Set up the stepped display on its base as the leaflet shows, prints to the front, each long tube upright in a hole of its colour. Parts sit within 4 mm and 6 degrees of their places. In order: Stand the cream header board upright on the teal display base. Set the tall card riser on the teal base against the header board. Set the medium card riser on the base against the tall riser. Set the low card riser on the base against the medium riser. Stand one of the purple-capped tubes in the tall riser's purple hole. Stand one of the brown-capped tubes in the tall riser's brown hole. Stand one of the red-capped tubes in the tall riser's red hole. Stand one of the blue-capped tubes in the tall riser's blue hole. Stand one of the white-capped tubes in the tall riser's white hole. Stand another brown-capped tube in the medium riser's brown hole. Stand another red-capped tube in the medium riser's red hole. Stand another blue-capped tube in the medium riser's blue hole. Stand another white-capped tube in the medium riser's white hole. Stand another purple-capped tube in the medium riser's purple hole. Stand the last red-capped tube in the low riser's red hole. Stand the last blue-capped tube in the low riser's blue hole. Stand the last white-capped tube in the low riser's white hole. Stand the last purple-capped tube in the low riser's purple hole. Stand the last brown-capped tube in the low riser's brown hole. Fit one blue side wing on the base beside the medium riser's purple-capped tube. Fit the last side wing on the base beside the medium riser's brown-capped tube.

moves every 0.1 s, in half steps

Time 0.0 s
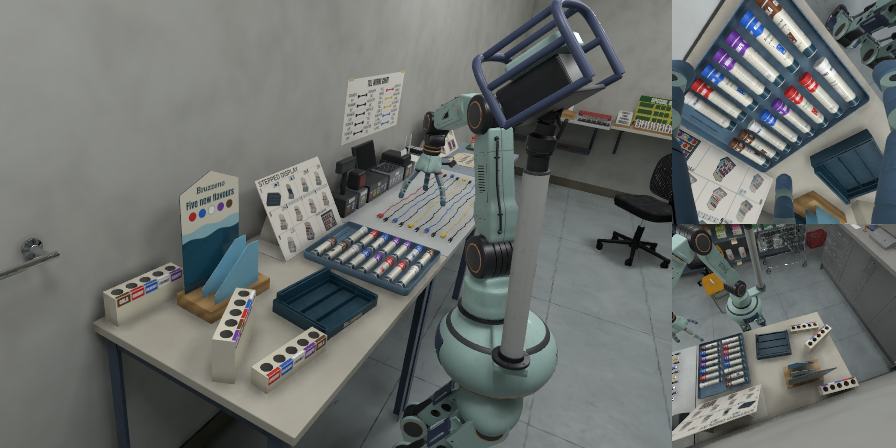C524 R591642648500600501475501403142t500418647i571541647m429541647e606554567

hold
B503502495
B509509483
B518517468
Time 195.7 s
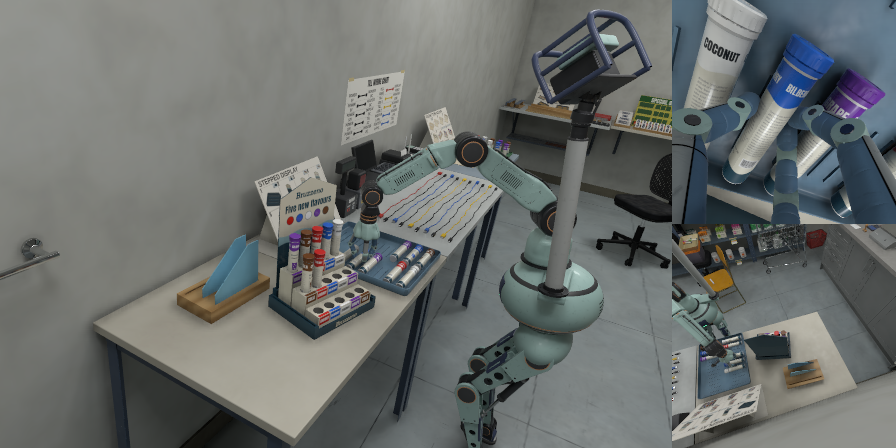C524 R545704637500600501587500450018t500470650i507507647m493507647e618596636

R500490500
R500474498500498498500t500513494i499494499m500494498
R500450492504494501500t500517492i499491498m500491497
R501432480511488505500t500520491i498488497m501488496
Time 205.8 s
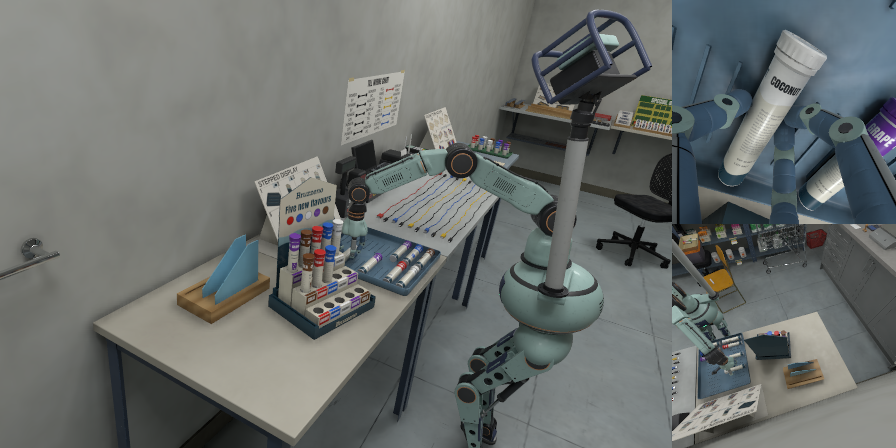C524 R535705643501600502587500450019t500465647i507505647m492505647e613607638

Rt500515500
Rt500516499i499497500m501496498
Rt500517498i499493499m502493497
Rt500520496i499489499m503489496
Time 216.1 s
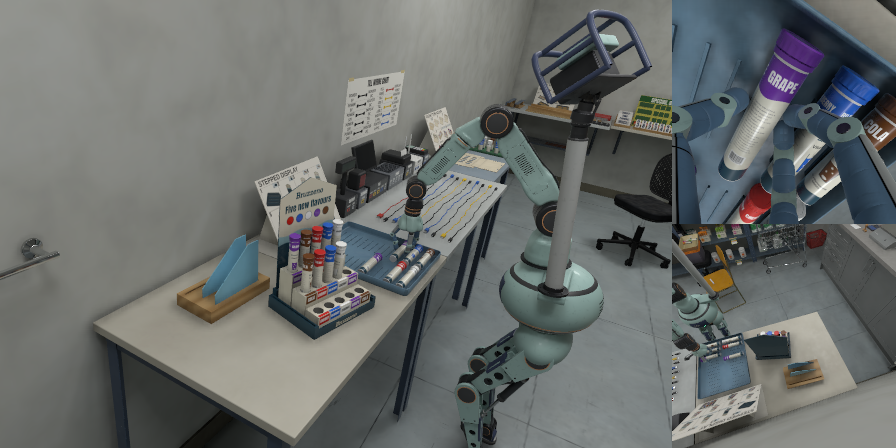C524 R588704662501600502587499450022t500460647i507504647m493504647e639574649

R498506501
R498502501500498500500
hold
Ri499500499m501500499
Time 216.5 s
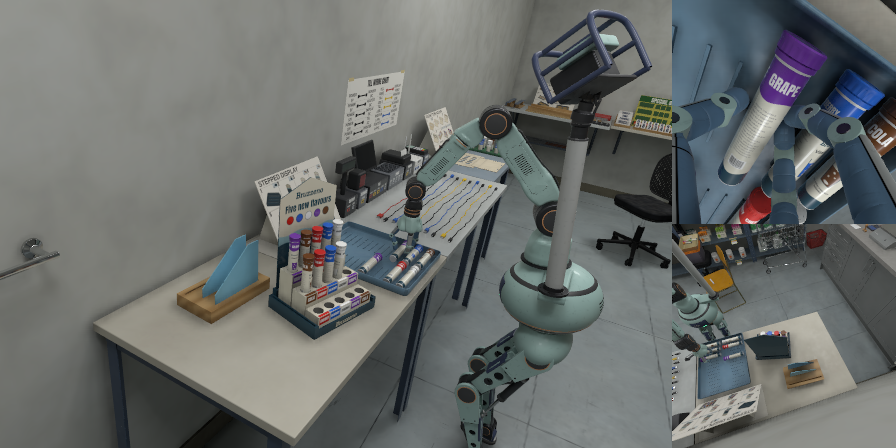C524 R587705662501600502587500451022t500460647i507504647m493504647e639574649

Rt500511500m501499498
Rt500516500i499500498m502499497
Rt500516500i499500499m501499499
Rt500517498i499498499
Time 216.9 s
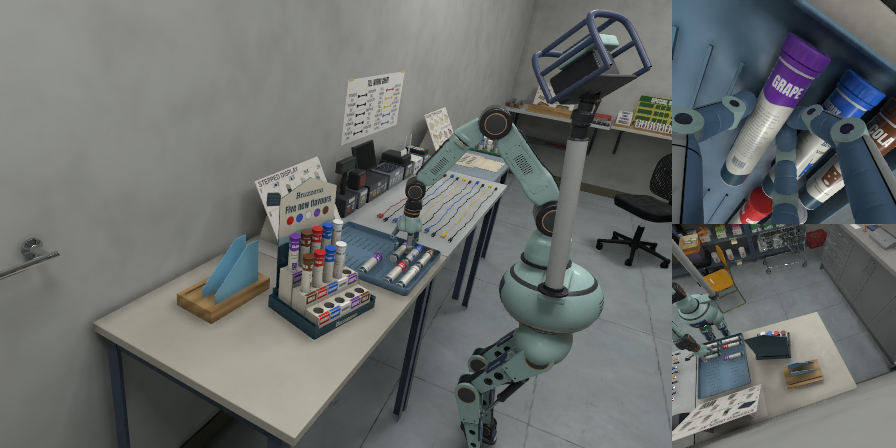C524 R587705662501600502587500451019t500467649i507507647m493507646e639574649

Rt500520496i499495499m501494500
R502502499t500523493i499491499m502490499
Rt500526489i499486498m503486497
Rt500527488i498483497m504482495
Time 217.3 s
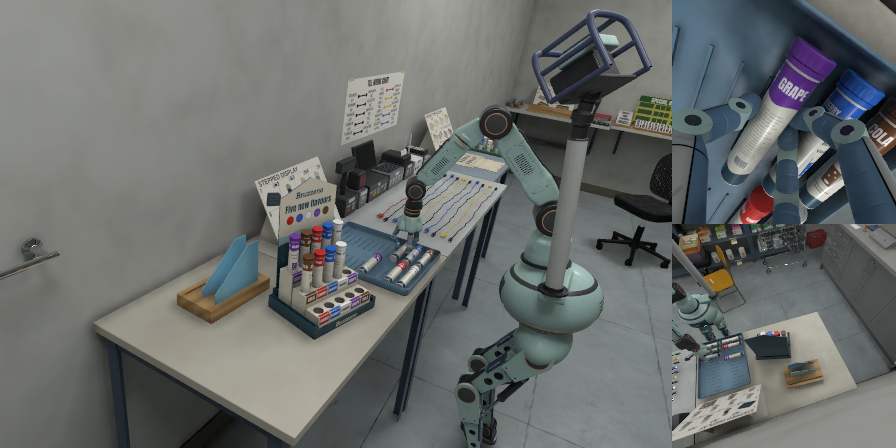C524 R587705662501600502587500451019t500471649i507509648m492508648e639574649

Rt500528488i496483495m506481493
hold
hold
R500490500
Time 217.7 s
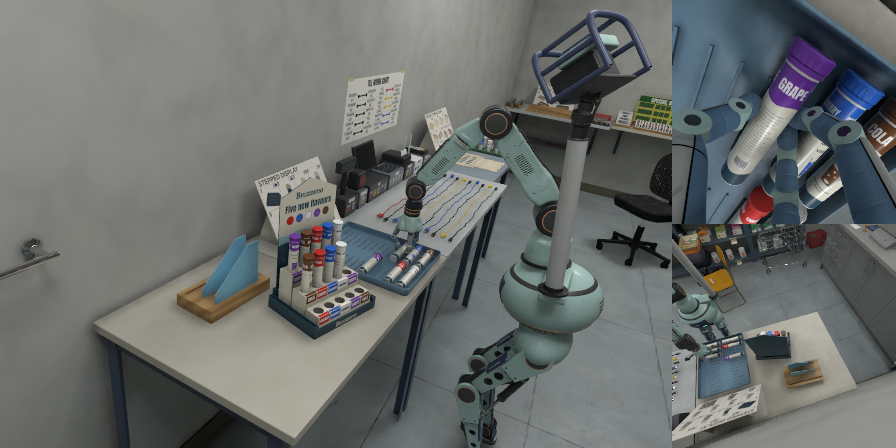C524 R587705662501600502587500451018t500471649i507508648m492508649e639574649

R500474498500500500500
R494448492506496501500
R486430482512490503500
R468426461525478506500
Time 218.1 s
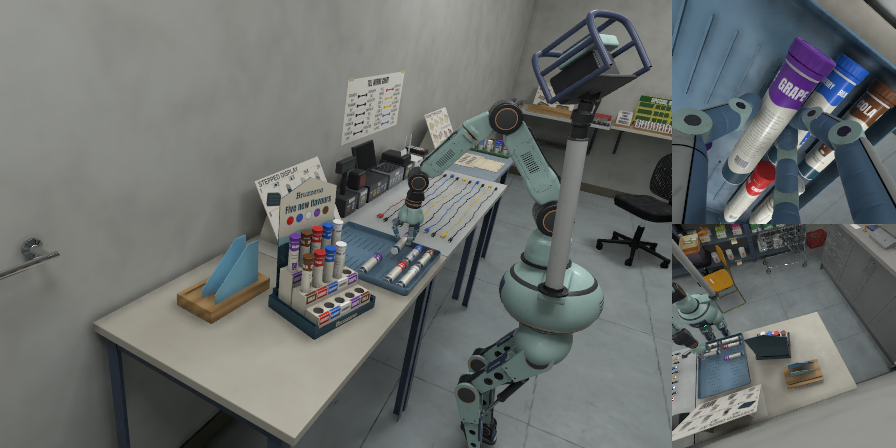C524 R585693660499600508590505456018t500471649i507508648m492508649e644569646

R456432444537468509500
R448436434545462511500
R447438432544460513500
R443438431546458513500
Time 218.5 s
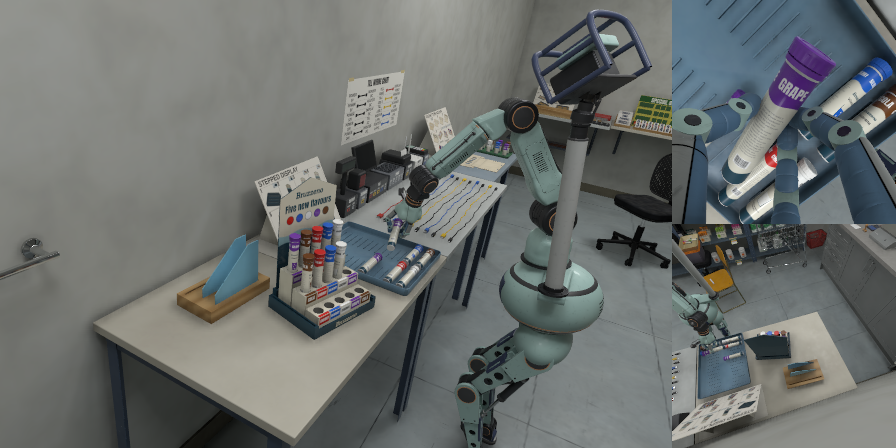C524 R574678645483591538597523488018t500471649i507508648m492508649e649564633

R445442431546460513500
R443450429546460515500
R444456425548456516500
R445464423545456517500
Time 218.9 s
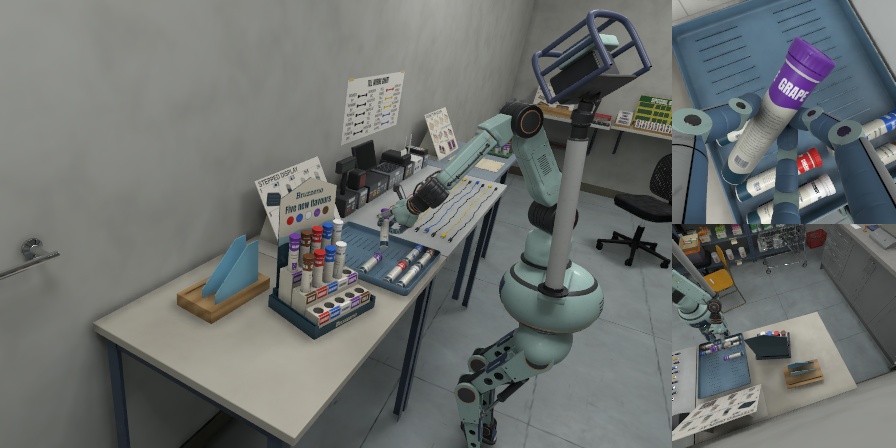C524 R561666630458570557591531528018t500471649i507508648m492508649e648565622

R443470420545456519500
R445480421544454521500
R446490417544454521500
R443496412544452523500
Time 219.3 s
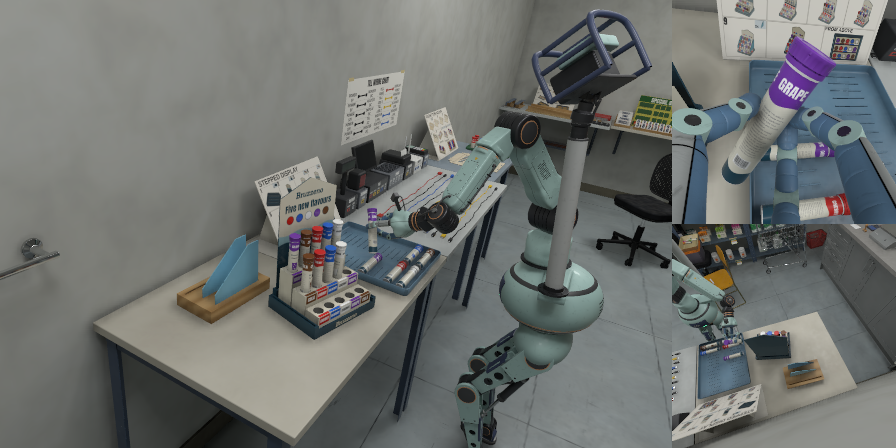C524 R548662611429542557570528566018t500471649i507508648m492508649e642571610

R442502414541452524500
R442506414543450525500
R444506415544450523500
R451506422538456520500
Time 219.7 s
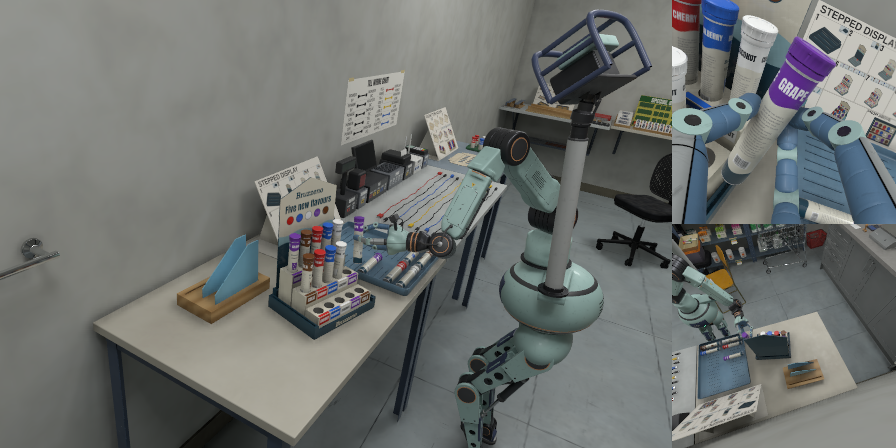C524 R536661591407512536537513592018t500471649i507508648m492508649e634582601

R457506438531462518500
R471506460521472513500
R482504479515484508500
R491502494
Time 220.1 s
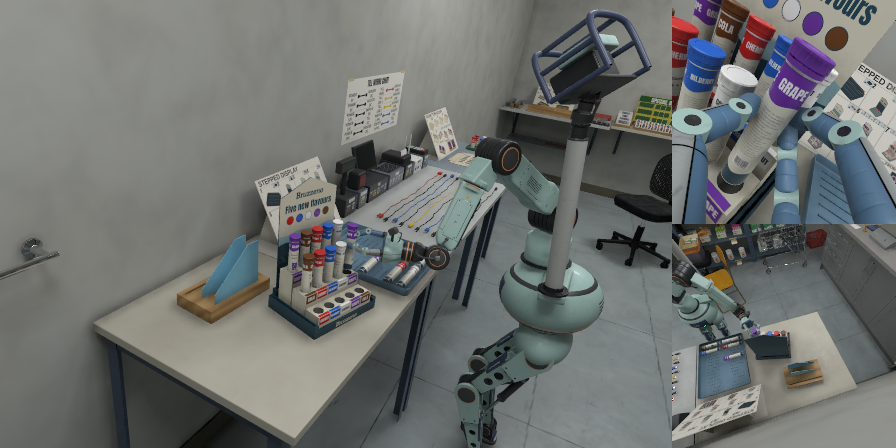C524 R530661581402500520520502598018t500471649i507508648m492508649e629589599

R498502501502498500500
hold
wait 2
R500500500
R500502500
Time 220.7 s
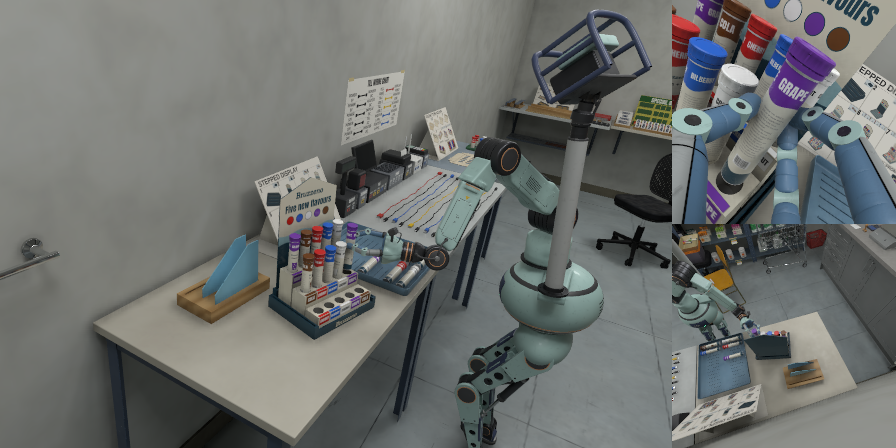C524 R530662582402500520520501598018t500471649i507508648m492508649e629590599

R500504500502500500500
R500510500502500499500
R500518498502500499500
R500524498502500499500
